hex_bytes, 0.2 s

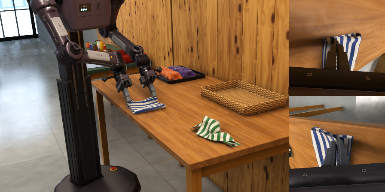R -117 550 1674, 25 77 -59, -31 64 70, 3. L 16 548 1725, 26 77 -59, 31 -64 -70, 2. Base. Camera 588, -2 30 95, 100 6 0

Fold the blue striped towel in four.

8018308138387FC805F998047CD8067C9805806F92800800800
